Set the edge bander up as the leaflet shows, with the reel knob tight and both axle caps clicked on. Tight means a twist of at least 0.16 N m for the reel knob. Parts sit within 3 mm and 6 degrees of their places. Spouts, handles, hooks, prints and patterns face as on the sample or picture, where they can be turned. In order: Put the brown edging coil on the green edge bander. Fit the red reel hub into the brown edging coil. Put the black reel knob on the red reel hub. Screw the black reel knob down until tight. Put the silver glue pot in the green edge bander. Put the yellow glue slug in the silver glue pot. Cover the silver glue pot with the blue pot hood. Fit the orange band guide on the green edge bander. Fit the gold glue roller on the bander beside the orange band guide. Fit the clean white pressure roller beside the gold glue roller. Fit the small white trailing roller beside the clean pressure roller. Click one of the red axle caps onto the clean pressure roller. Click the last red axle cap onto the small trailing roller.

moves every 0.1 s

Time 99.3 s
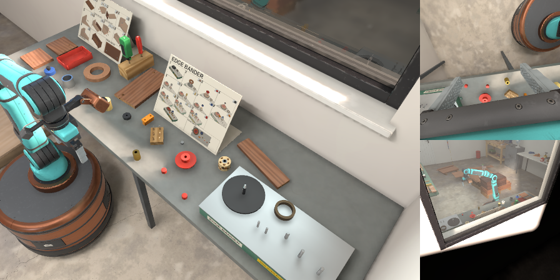C551 R393701408500600500422500563110

R498499500500500500460
R497501507500500500460
R496503518501500499460
R494508535502500498471
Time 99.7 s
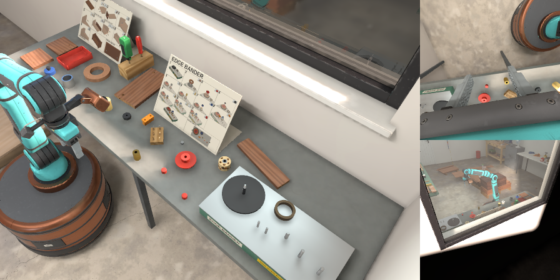C551 R393702410500600500422500563057

R493513551503500497500
R491518563505500496500
R490521569507500495500
R490523571509500493500
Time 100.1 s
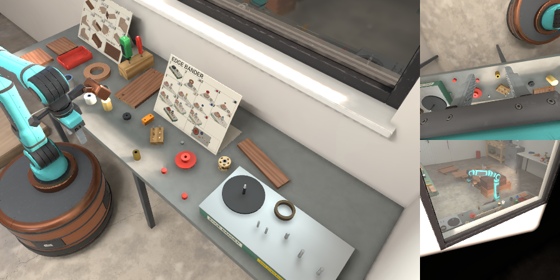C551 R391708429504600505422500563056

R490524571510501492500
R490524572511501491500
R489524572511502491500
R490524573512501490500
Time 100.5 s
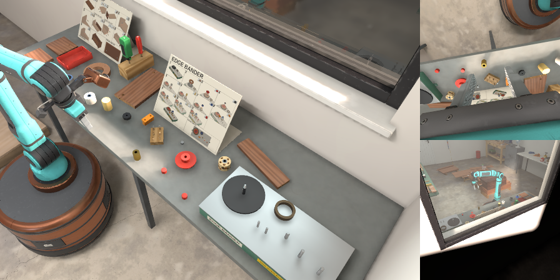C551 R389716451513598516423500564056

R489525572513502490500
R489525572513501489500
R489525572513501489500
R489525572512501490500
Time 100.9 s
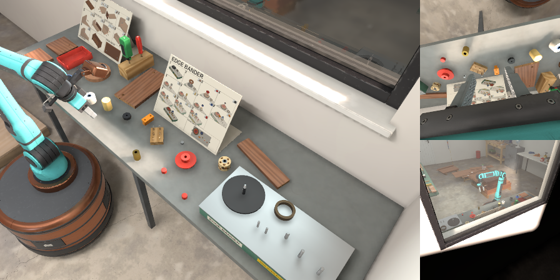C551 R386724474524593528424500565056

R488525572512501490500
R488525571511500491500
R487525570511499491500
R487525570510499492500
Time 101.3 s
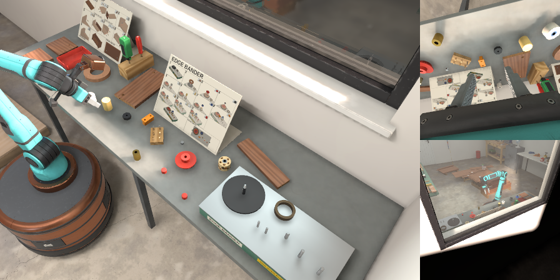C551 R383732496533587538424500565056

R487526569509498493500
R486526569507498494500
R486527569506497495500
R485527568505497496500
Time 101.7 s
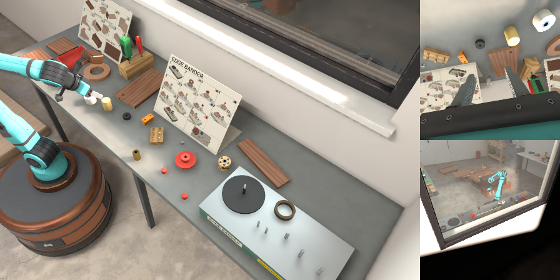C551 R379741518537582544423501563056

R485527568504496497500
R484528568503496498500
R483528568502496499500
R483528567501495500500
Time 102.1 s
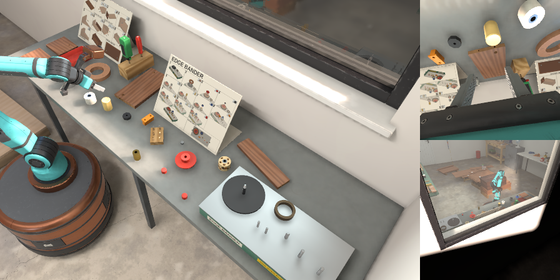C551 R375750539537580548420500560056

R483527566500495501500
R484527565499495501500
R484527564498495501500
R483526565498494501500
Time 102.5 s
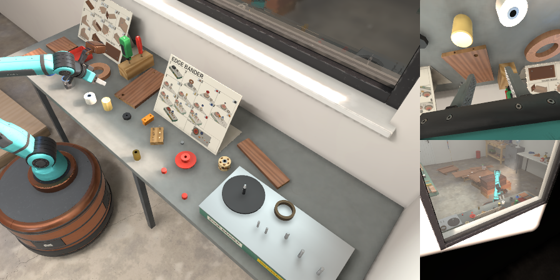C551 R370757557534581548418501557056

R482526566498494501500
R482526568499494502500
R482526569499494501500
R482526569499494501500
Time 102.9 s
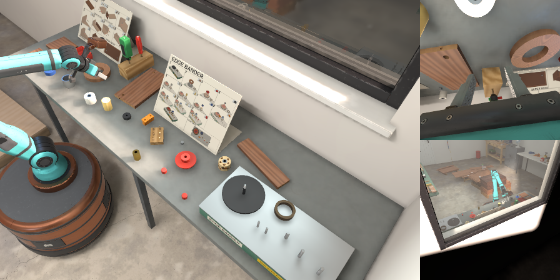C551 R365766577530583548415501552056

R483525568500494501500
R484523565500495501500
R486520559501495500500
R489517550501496500500
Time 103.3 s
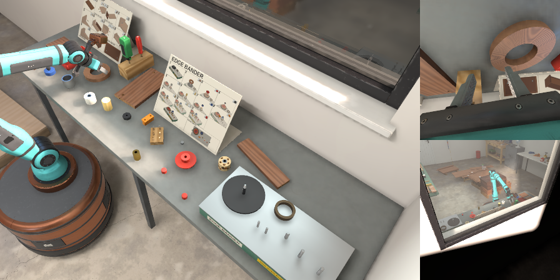C551 R360774599526583548412501547056

R492513539502496500500
R495509527
R497505516
hold
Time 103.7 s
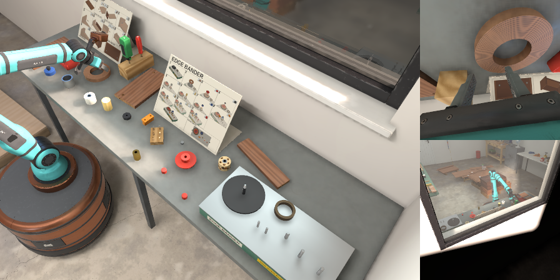C551 R358778608525583550410500544056

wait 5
R499498499
hold
hold
R502504499500494499500
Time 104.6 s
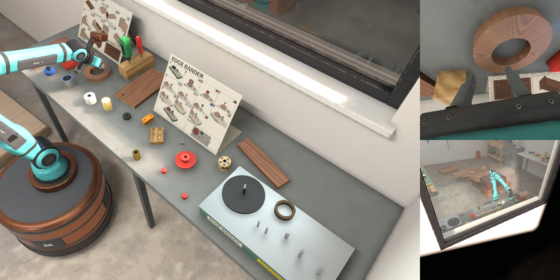C551 R358778609525583551410500544056

R504511500500489499500
R505520502500485499500
R504526504500486500500
R503526504500490500500
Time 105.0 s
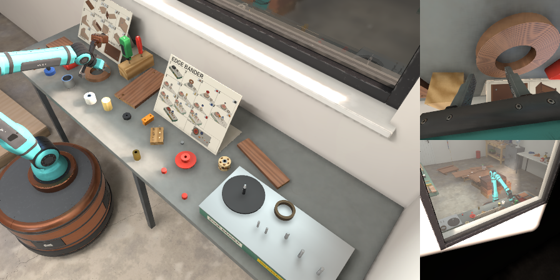C551 R359781609520583553406501534056

R502523504
R501514502
hold
hold
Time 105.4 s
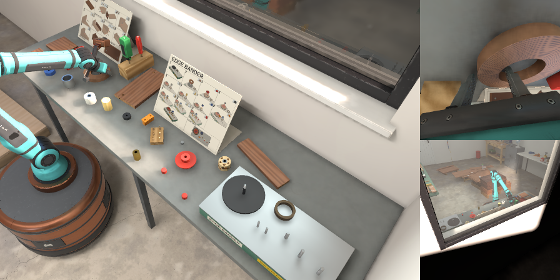C551 R360789610516583554404501528056

R499500500500500500460
R499499500500500500460
R499499500500500500460
R500499499500500500467
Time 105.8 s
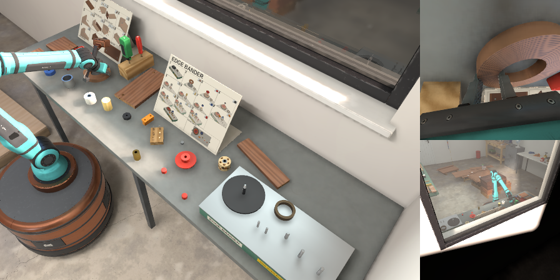C551 R360789610516583554404501528029

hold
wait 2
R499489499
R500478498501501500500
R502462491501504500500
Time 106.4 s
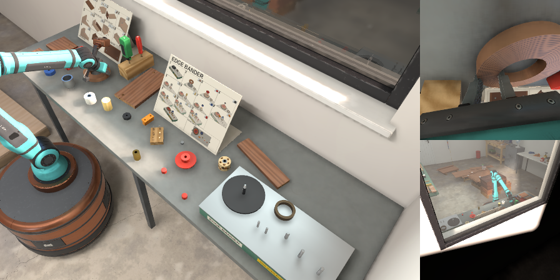C551 R360787610517583554404501528028

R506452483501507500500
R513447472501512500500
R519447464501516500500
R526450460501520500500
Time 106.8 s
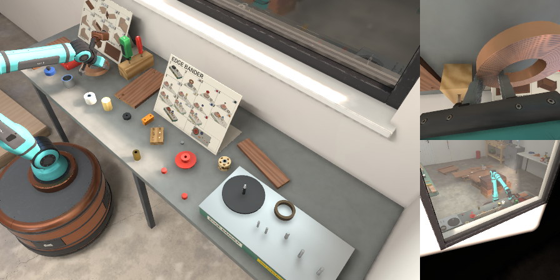C551 R363772604522582553407501538028

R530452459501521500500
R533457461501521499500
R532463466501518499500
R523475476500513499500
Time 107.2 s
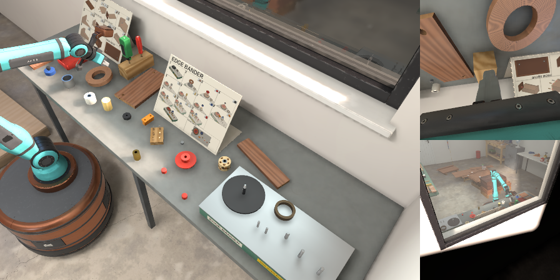C551 R373759592533581548418500557000

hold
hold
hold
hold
